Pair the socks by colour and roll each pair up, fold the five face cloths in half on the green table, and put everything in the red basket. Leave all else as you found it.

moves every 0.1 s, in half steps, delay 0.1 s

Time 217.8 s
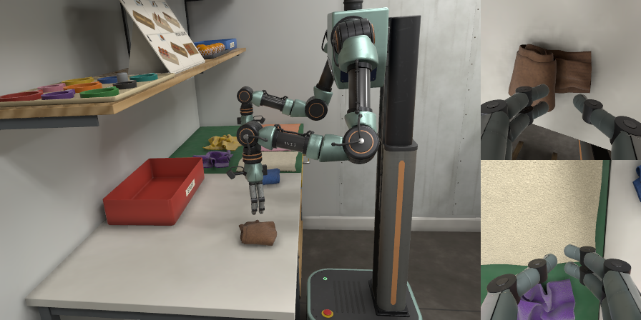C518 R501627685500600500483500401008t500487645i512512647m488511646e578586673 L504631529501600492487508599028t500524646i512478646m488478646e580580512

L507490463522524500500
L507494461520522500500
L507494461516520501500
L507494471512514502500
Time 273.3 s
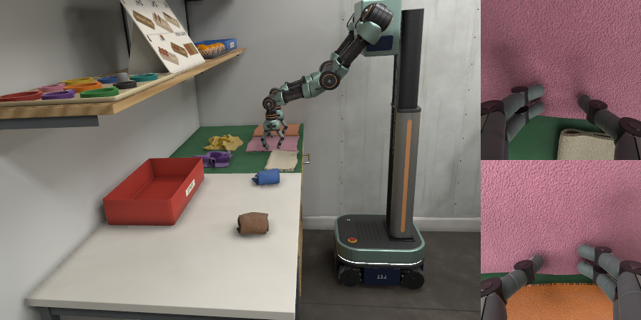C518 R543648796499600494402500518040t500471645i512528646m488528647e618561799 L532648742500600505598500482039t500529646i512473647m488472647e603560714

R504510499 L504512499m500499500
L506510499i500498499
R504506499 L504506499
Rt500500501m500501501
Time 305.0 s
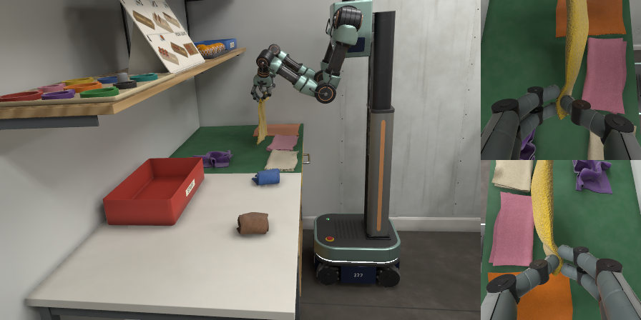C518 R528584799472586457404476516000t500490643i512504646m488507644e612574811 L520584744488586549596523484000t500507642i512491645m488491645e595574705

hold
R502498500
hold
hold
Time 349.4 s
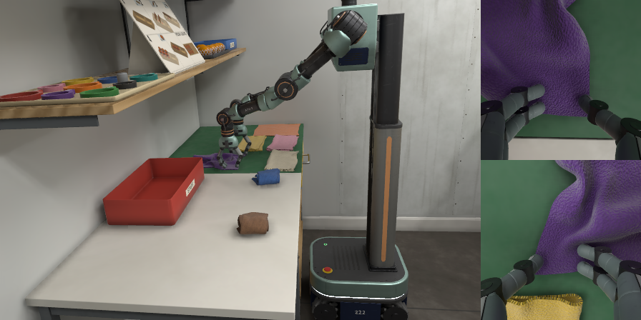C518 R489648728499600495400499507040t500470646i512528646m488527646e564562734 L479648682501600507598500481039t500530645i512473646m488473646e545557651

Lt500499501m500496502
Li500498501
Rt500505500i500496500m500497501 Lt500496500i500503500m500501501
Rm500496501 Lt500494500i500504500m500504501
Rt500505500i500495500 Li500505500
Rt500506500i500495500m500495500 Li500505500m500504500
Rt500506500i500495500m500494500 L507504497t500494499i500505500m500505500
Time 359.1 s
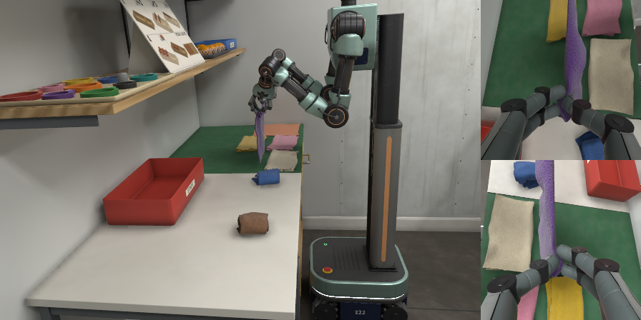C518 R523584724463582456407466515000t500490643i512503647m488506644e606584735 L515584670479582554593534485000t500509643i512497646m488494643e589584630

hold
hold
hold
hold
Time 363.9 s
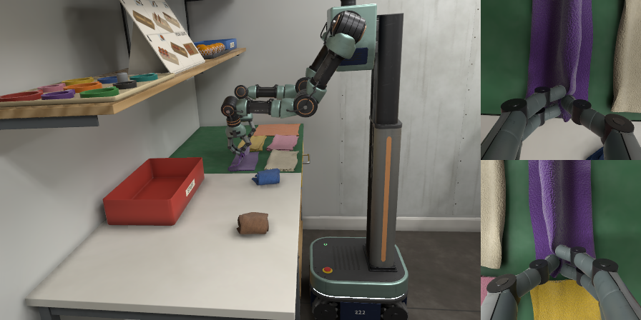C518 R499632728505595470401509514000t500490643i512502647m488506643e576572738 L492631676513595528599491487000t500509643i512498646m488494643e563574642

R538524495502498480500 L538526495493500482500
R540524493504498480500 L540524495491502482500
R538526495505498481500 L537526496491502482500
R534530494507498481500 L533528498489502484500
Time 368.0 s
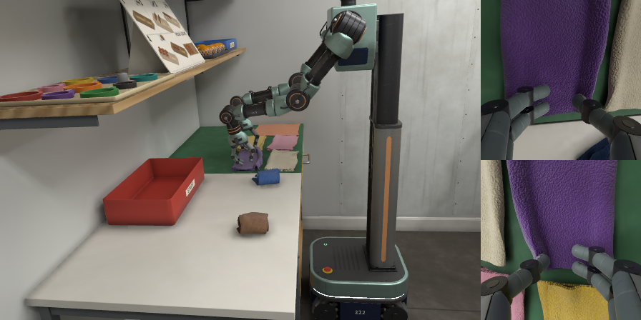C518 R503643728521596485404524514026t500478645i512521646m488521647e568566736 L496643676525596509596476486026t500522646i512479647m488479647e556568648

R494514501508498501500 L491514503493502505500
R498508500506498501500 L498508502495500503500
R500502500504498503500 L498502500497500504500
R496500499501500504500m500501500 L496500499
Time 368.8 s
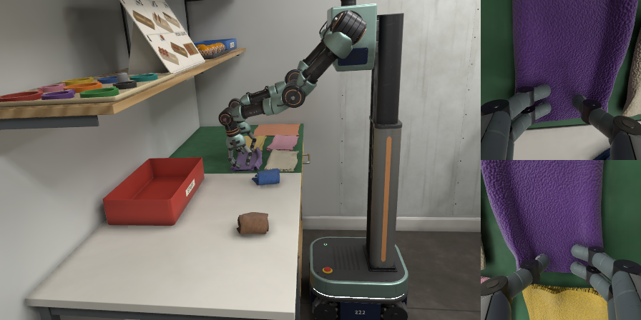C518 R498646729517598491403518514025t500478645i512521646m488519646e564562736 L492646677520598504597481486024t500522646i512480646m488481646e553564650

R485500503501500506500m500503500 L486498501501500508500m500497501
R485498503501500506500m500504501 L486498501501500508500
R485498503501500506500 L487500502501500506500i500498500m500497501
R486498501501500508500i500501501 L485498503501500506500m500497501
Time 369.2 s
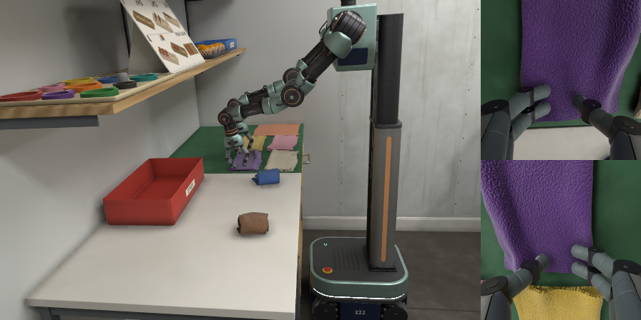C518 R494646730513599491402514514025t500478645i512520646m488521646e561560736 L488646677515599504598486486025t500522646i512480646m488480646e552564650

R486498501501500508500m500503501 L487500502501500506500i500499500m500497501
R487498502501500506500 L487500502501500506500
R489498502 L490498500501500506500i500499501m500496501
R493500503500500502500m500503501 L494498501
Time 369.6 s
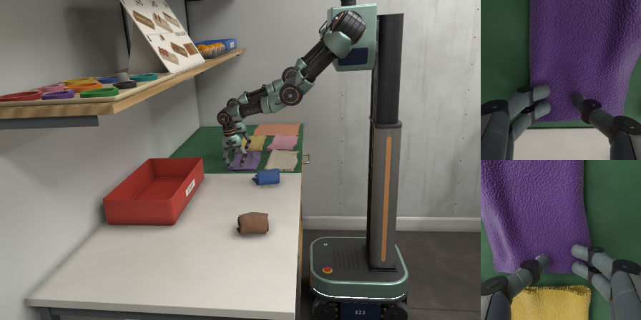C518 R490646730508599492401509514026t500478645i512521647m488521646e560559737 L485647678511599505599490486025t500522646i512479646m488480646e550562650

R498498502500500502500 L498500500
Ri500501500m500503502 L500498500
hold
R504498499m500502501
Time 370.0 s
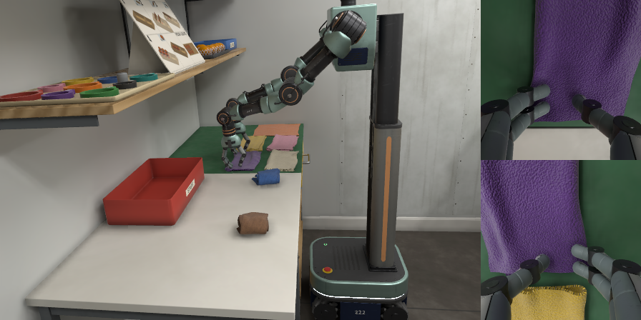C518 R490646731508599492401509514026t500478645i512521647m488522647e559557737 L484647678510599505599491486026t500522646i512479647m488479647e550562650

R504498499500500502500
R504496499497500504500m500501500 L502496498502500500500
R506494499497500508500 L502494498
R508494499494500513500 L502492498504502501500
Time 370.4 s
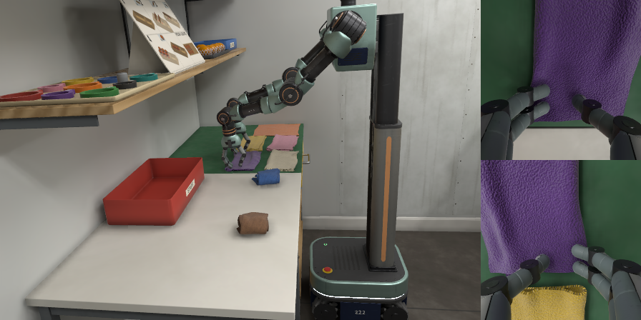C518 R490646730506599491401507514026t500478645i512521647m488522647e561559737 L484646678510599506599491486026t500522646i512479647m488479647e550562650

R510494500493500517500 L502490498506502503500i500500499
R508494501493500519500m500499500 L505488497506502503500
R508496501493500519500 L505488497506502501500m500501500
R506500501492500521500m500499499 L501486496506502501500
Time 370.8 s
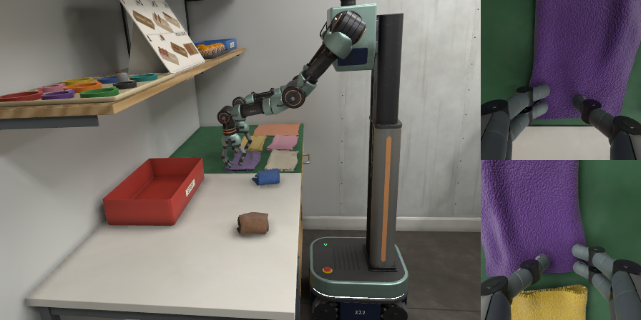C518 R490645730495599487401497514027t500478645i512521647m488522647e571569736 L484645678508599509599493485027t500522646i512479646m488477647e553565649

R504504501495500519500 L499486496506500503500i500500501m500502500
R502504500498500514500 L498484498
R500502500501500508500 L498482498504500501500
R494500501 L498482498504500501500
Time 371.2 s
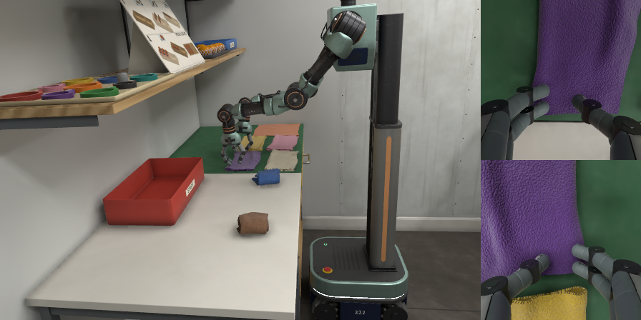C518 R491646730482597483402484514026t500478645i512521647m488521646e579574735 L484642677507599512599495484026t500522646i512479647m488478647e554567648

R487500502504500501500 L499484496504500501500
R485498503 L498486498504500501500
R485498503502500498500 L496486497
R485498503502502498500 L496486497
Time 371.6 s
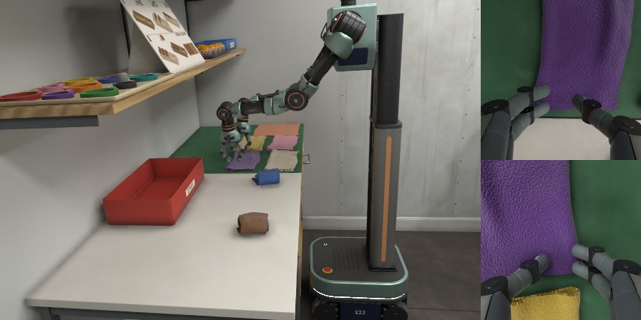C518 R488646731482597485402484514027t500478645i512521647m488521646e577573736 L483639677507599516599496484026t500522646i512479647m488479647e555567647

R485498503 L498486498502500500500
R489498502502500500500m500500501 L500490498
R492498501 L500494498
R496498499502500500500 L500494500
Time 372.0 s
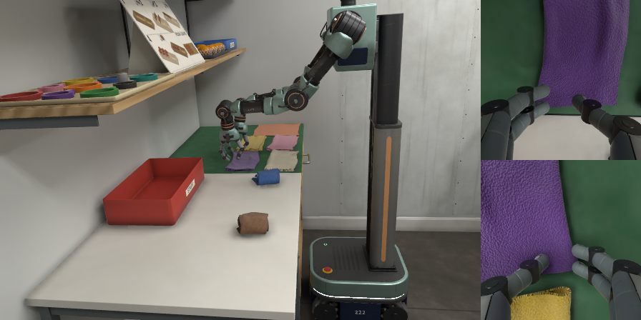C518 R485646732482597486402484514027t500477645i512521647m488521646e573570736 L482637676507598516599496484026t500522646i512479647m488479647e555567646

Rt500501500
hold
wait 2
R502492500498500498500t500497500i500504500m500504499
R502482500497502495500t500493500i500507500m500507499
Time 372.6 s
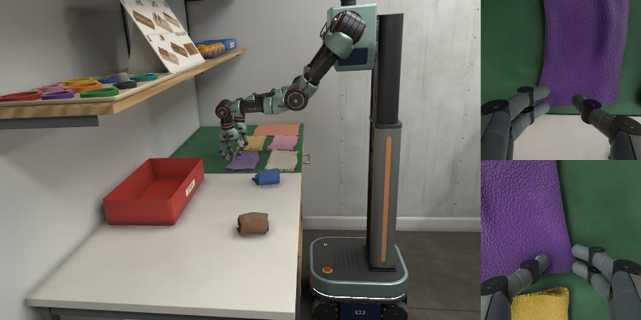C518 R484646731482598487402484514026t500478646i512521647m488521647e572570736 L482637676507598516599496484026t500522646i512479647m488479647e554567646

R502470500497502493500t500492500m500506500
R504464501496502489500t500495500
R510462502497502485500t500499500
R516466503497500483500m500501500
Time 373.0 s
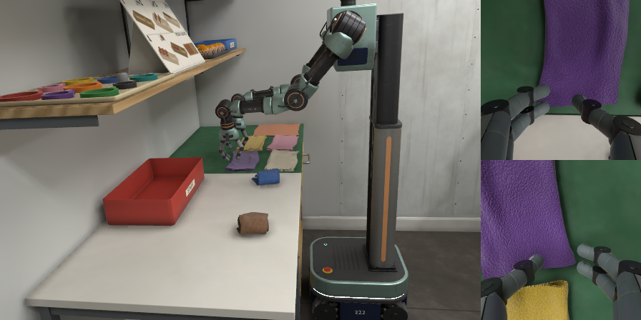C518 R485641731487598484402490516040t500471646i512528647m488527647e571568737 L482637676507598516599496484026t500522646i512479647m488479647e554567646

R514474502498500487500
R512484502499500492500
hold
R504496499
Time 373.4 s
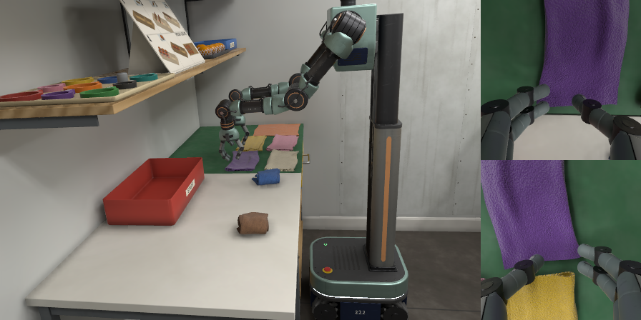C518 R487636732497599483401499516040t500471646i512528647m488528647e569567738 L482637677507598516599496484026t500522646i512479647m488479647e554567646

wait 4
R502496500 L502496498
hold
Re496508501 Le500510500
Re496516501 Le500518502
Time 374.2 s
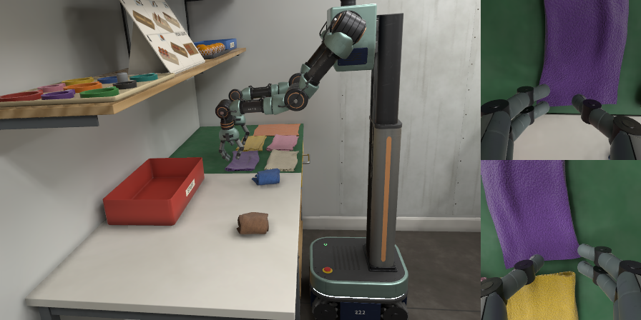C518 R487636732497599483401500516040t500471646i512528647m488528647e569567738 L482637676507598516599496484026t500522646i512479647m488479647e555567646

Re498522500 Le500524500
Re496524499 Le500524502
Re496528497 Le500530502
Re496532499 L502496500e500534502
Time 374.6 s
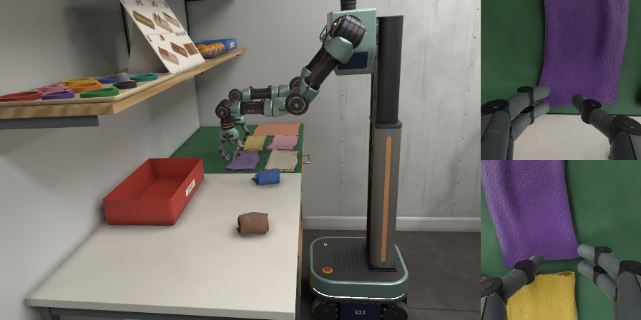C518 R487636732497599483401500516040t500471646i512528647m488528647e569572737 L482637676506598516599496484026t500522646i512479647m488479647e555572646

Re496534499 Le497536504
R502496500e494536499 Le497538504
Re492536499 Le495538503
Re492536499 Le495538503
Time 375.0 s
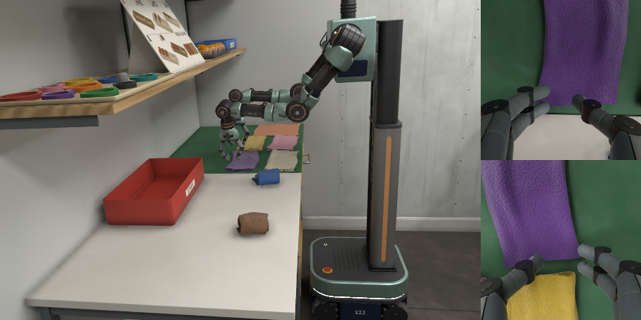C518 R488636732497599483401499516040t500471646i512528647m488528647e569580736 L482636676506598516599496484026t500522646i512479647m488479647e556580647

Re492534499 Le493536503
Re490536500 Le493536503
Re490534500 Le493536505
Re488532500 Le491534503
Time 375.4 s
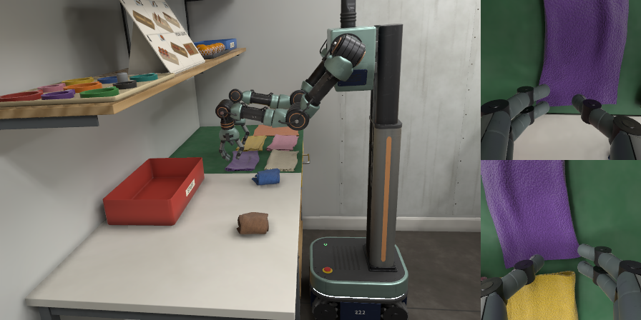C518 R487636732497599483401499516040t500471646i512528647m488528647e568588736 L482637676506598516599496484026t500522646i512479647m488479647e555589648

Re488534500 L502498500500500500500e491536503
Re488532500 Le491534503
Re487528502 Le489530502
Re489522502 L502498498e489522502
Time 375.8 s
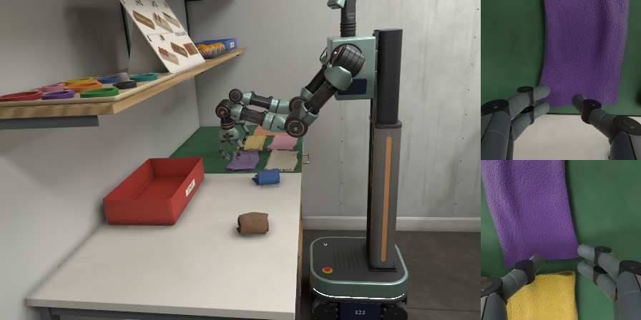C518 R487636732497599483401499516040t500471646i512528647m488528647e567596735 L482636677506598517599497484026t500522646i512479647m488479647e554597649

R502500498e491516503 Le492518501
Re491514503 Le492514501
L502500500
Re493506503 Le494506499
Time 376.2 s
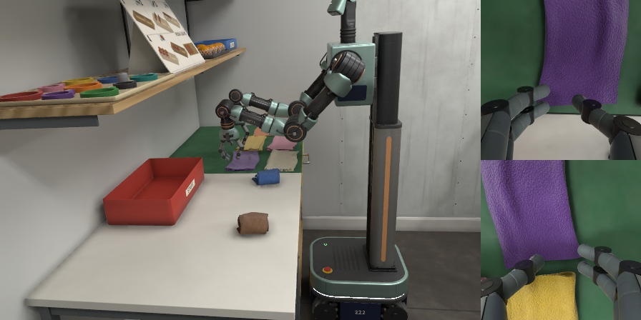C518 R487636732497599483401499516040t500471646i512528647m488528647e566601735 L482636676506598516599497484026t500522646i512479647m488479647e553601650

hold
hold
hold
hold
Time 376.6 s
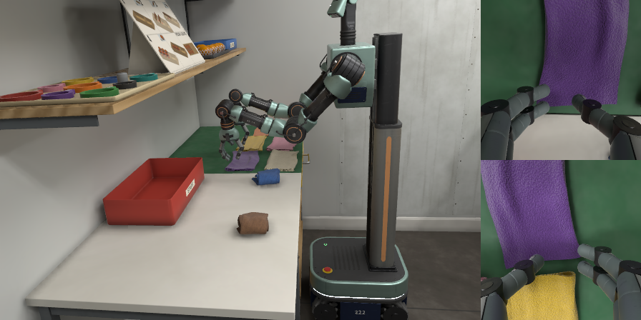C518 R487636732497599483401500516040t500471646i512528647m488528647e565602735 L482636676506598516599496484026t500522646i512479647m488479647e553602650

R498500498500498500500 L500500498500496500500t500502500i500498500m500499500
R491500494502494500500 L498500498500494502500t500507500i500493500m500493500
R478500486506488501500 L494498497500490502500
R469498480508484501500 L492498497498484502500
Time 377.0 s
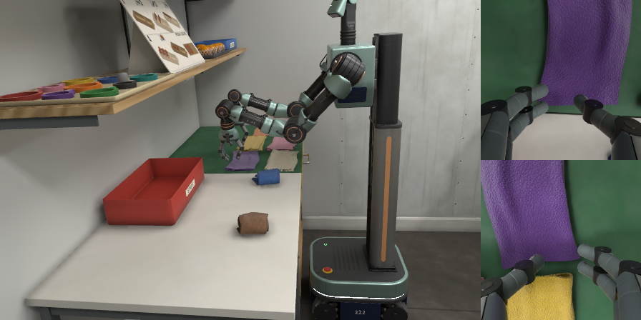C518 R486636732497599484401500514040t500471646i512528647m488528647e564601735 L482637676505598517599497486030t500524646i512477647m488477647e553602650

R460498475510482502500 L489496494498480502500
R454498472512478502500 L487496496497478504500
R453498469513476504500 L485496495497476504500
R454498472513478504500 L487498496497476504500
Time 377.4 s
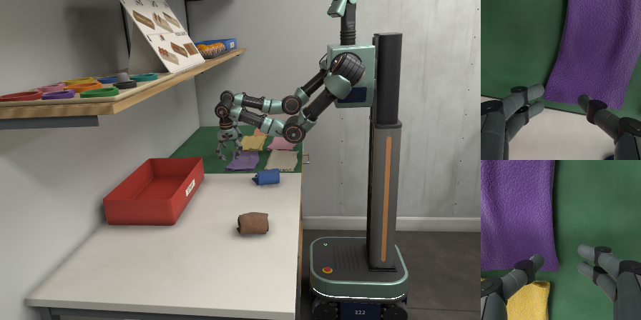C518 R478636727499600490400499501040t500471646i512528647m488528647e557593731 L479636675502599516600498500040t500529646i512472647m488472647e552602649

R461498477511480504500 L489498494498480502500
R471498483508484503500 L492498497500486502500
R482498489504490503500 L496496497500490502500
R491498492502494502500 L500498500500494502500
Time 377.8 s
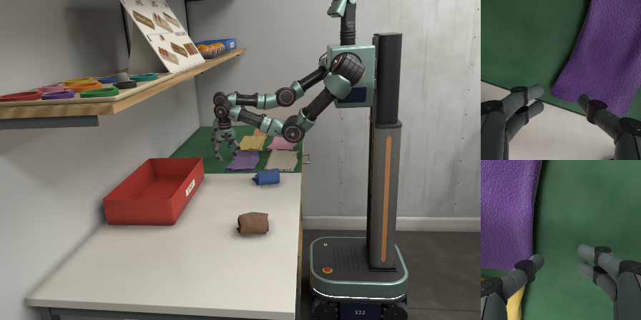C518 R469636722498600498401497486040t500471646i512528647m488528647e550582729 L476636674498599514599500514040t500529646i512472647m488472647e551602649

R497498495 L502498500500496500500
L502498500
R504498501500500500500
hold
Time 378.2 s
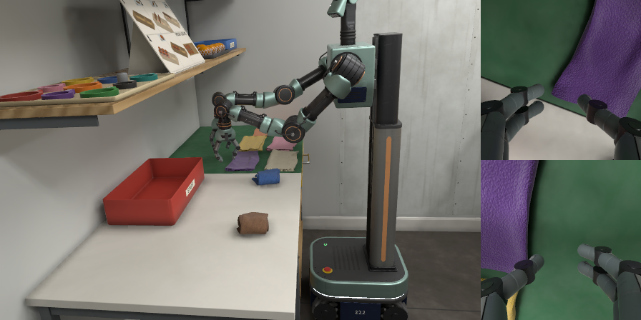C518 R467636721497600499402497483040t500471646i512528647m488528647e549579729 L475636674498599514598500517040t500529646i512472647m488472647e551602649

hold
hold
hold
R504496501
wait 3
B499498499
B497492496
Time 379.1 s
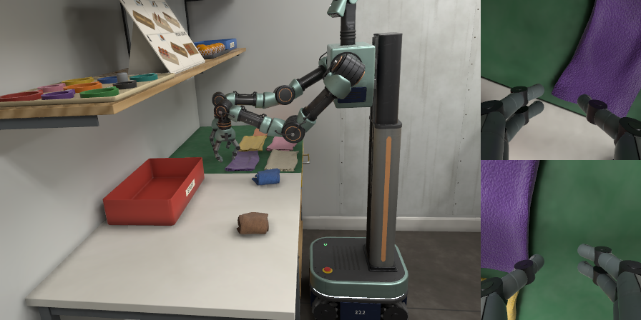C518 R467636721497600499402497483040t500471646i512528647m488528647e549579729 L475636674498599514598500517040t500529646i512472647m488472647e551602649

B495482491
B492473487
R507498507 B488463482
B485455478
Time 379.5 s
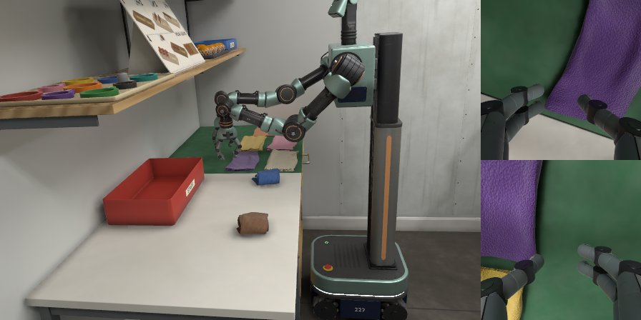C518 R471636730497600499401497485040t500471646i512528647m488528647e553579737 L478636683498599515599500515040t500529646i512472647m488472647e554602657

B483449474
B481443471
B480440469
B478435467
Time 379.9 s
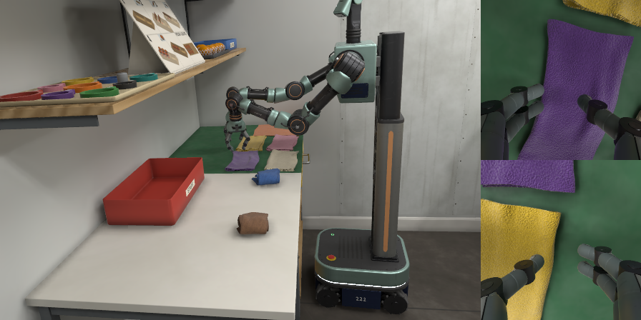C518 R486636761497600499400497492040t500471646i512528647m488528647e568579761 L489636714499599514600500508040t500529646i512472647m488472647e563602682

B477433466
B477433466
B477434466
B478436467
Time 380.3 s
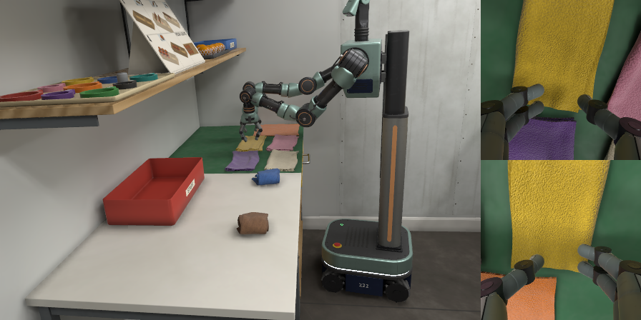C518 R505636796497600499400497501040t500471646i512528647m488528647e590579793 L505636748500599514600500499040t500529646i512472647m488472647e577602714

B480441470
B481445472
B483449474
B486456477
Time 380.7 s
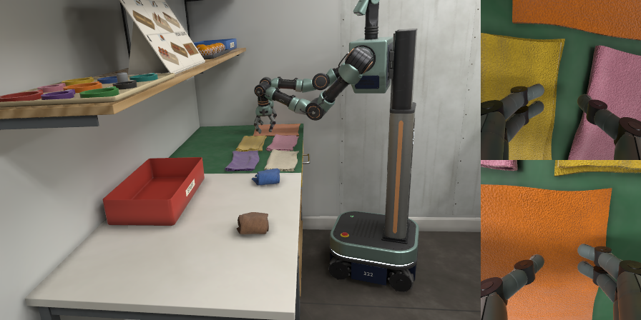C518 R533636835497600500401497511040t500471646i512528647m488528647e614579819 L528636788502599514599500489040t500529646i512472647m488472647e593602742

B489464481
B491473486
B494483492
B497492496
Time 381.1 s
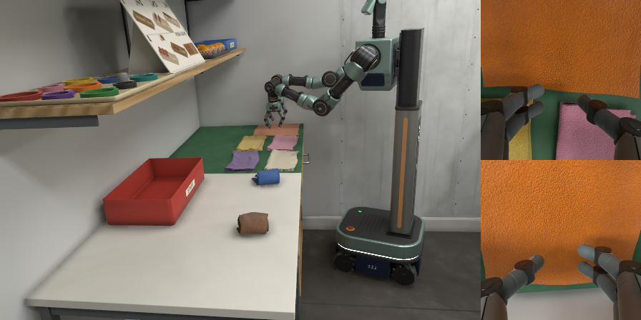C518 R550636855496600499402497517040t500471646i512528647m488528647e629579835 L542636809502599514599500483040t500529646i512472647m488472647e605602759

hold
hold
hold
hold
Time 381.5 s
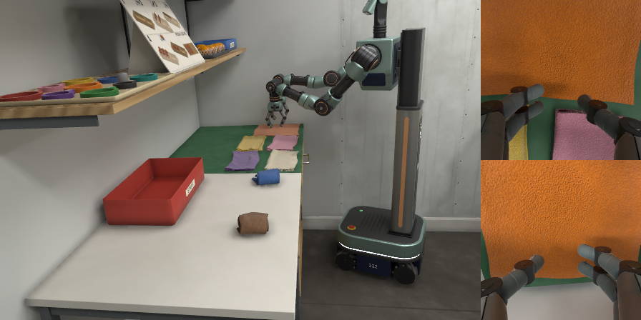C518 R552636857497600500402497518040t500471646i512528647m488528647e631579837 L543636810503599514598500483040t500529646i512472647m488472647e606602761

hold
hold
hold
hold
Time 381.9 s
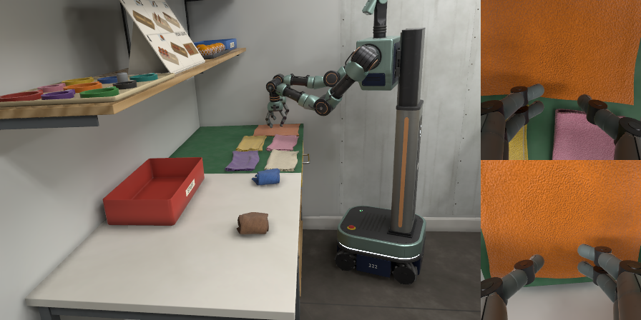C518 R552636857497600500402497518040t500471646i512528647m488528647e631579836 L544636810502599514598500483040t500529646i512472647m488472647e606602761

R502508500 L500508502498500500500
R501520504 L499520504496500499500
R499534506 L499534508492500501500
R497540508500498500500 L497542508490500500500
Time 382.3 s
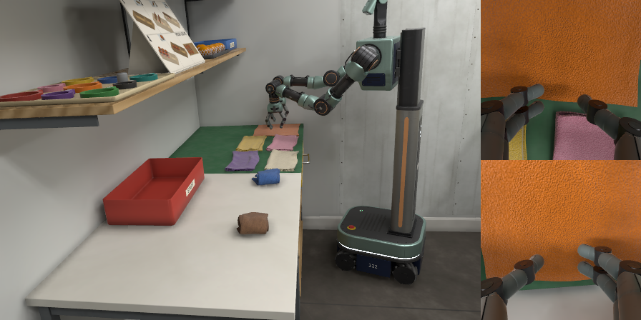C518 R552640857497600500402497518040t500471646i512528647m488528647e631579837 L543639811503599512598499483040t500529646i512472647m488472647e606601761

R499532506 L497534508492500501500
R501520504 L497520504
L502506502498500500500
L502500498
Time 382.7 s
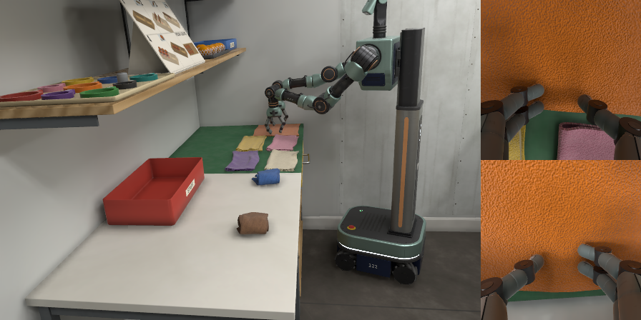C518 R550646859497600500401497517040t500471646i512528647m488528647e629572840 L542646812503600507598498483040t500529646i512472647m488472647e605600763

L502498498
hold
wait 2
R506500499 L502502500
R506508499 L502508500
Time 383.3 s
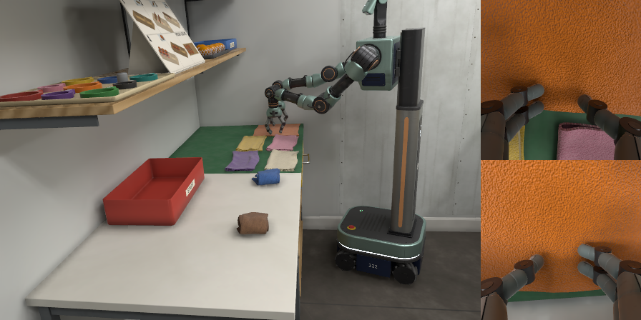C518 R550646859497600500401497517040t500471646i512528647m488528647e629572840 L542646812503600506598498483040t500529646i512472647m488472647e605599763

R508510499 L502512500
R508506499 L502514498
L504512499
L504512499500500500500m500499500
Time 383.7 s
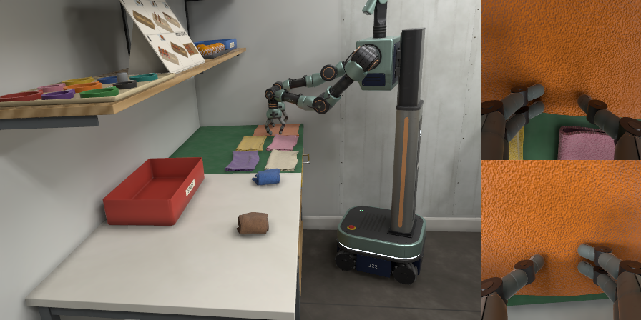C518 R551648859497600500401497517040t500471645i512528647m488528647e628571841 L542648812503600507598498483039t500529646i512472647m488473646e605599763

Rt500499500
Rt500498500 Li500499500
Rm500499500
R504502499t500504501i500495500m500495500 Lt500494500i500505500m500503501
R504504499
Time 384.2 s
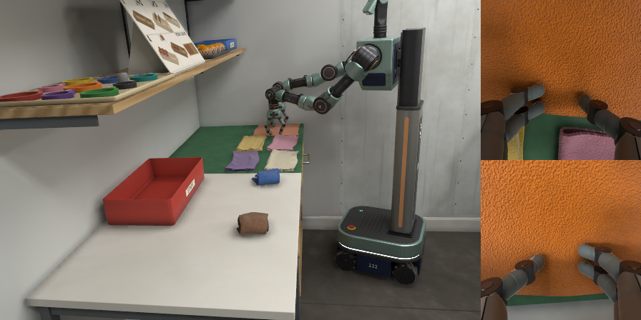C518 R551648859497600500401497517040t500472645i512528647m488529647e628570841 L542648812502600507599499483039t500529646i512473647m488473646e605600763

R506504499t500504500i500495500m500494500 L504508499i500505500
Rt500501500i500494500m500494500 L504508499t500494500i500506500m500504501
Ri500494500m500494500 L504508499t500494500i500506500
Ri500494500m500494500 Lt500493499m500504500
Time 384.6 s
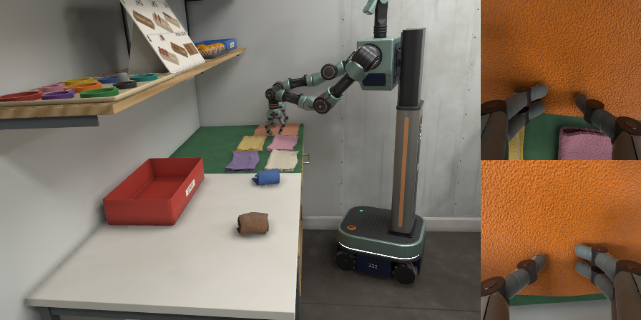C518 R551648858497600500401497517034t500474646i512524647m488525647e628570841 L542648812502600507599500483033t500525646i512477647m488473646e605599763

Ri500494499m500493499 Lt500493499i500506499m500499500
R506506499i500493499m500493499 Lt500493499i500506499
Ri500493499m500493499 Lt500494500i500506500
Rm500493500 L504506499t500494500i500505500
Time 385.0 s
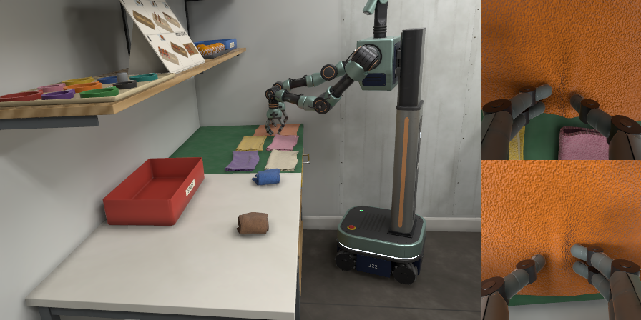C518 R551648859497600500401497517030t500473646i512519647m488521647e628570841 L542648812502600507599499483024t500519646i512482647m488473646e605600763

Ri500495500 Lt500494500i500505500m500499501
Ri500495500m500493499 L502508498t500499499i500506499
Ri500495500m500497499 Li500506500
Ri500495500 L502508498i500505500
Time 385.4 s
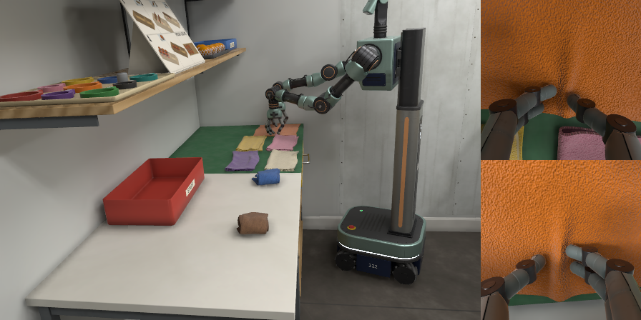C518 R551648859497600500401497517026t500473646i512513647m488518648e628570841 L542648812502600507599499483019t500516647i512488647m488472646e605599763

Ri500495500 Li500505500
Ri500494500 Li500506500
Ri500494499 Li500506500
Ri500493499 Li500506500
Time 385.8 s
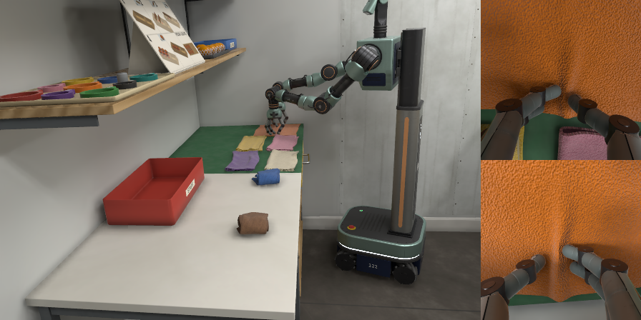C518 R551648859497600500401497517024t500473646i512510648m488518647e628570841 L542648812502600507599499483017t500517646i512493647m488472646e605600763

Rt500502499i500497498 Lt500495498i500504498m500503500
Rt500512496i500490495m500490496 Lt500485494i500511494m500511498
Rt500522492i500484492m500483493 Lt500476489i500517490m500519495
Rt500528489i500480490m500479491 Lt500477488i500518489m500520494
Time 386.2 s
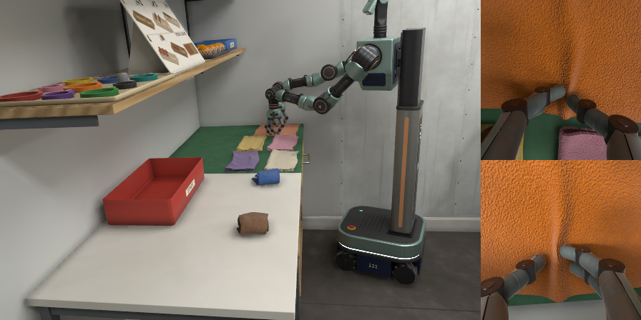C518 R551648859497600500401497517021t500474645i512506646m488517647e628570841 L542648812502600507599499483011t500514644i512498646m488473646e605600763

Lt500479489i500519490m500517495
R506502499t500518492i500484492m500489496 L505506497t500480489i500520490m500510497
R506502499502500500500 L505508497t500480489
Rt500518492i500483492 Lt500480489i500521489
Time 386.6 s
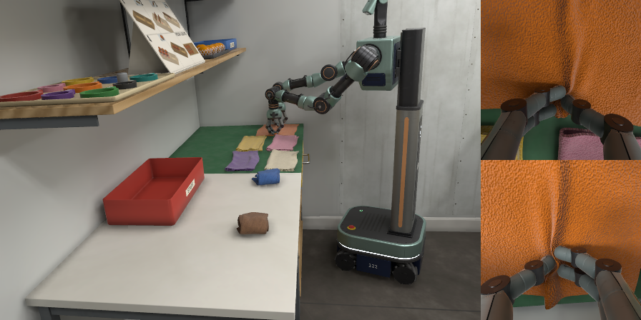C518 R551649858497600500401497517000t500485642i512501644m488503641e628570841 L542648813502600507598499483000t500508643i512498646m488488642e605600763

Rm500491496
hold
Rt500519491i500482491m500490496 Lm500508497
R504500499 L505504497
R502494498500500502500 L503498496500500500500
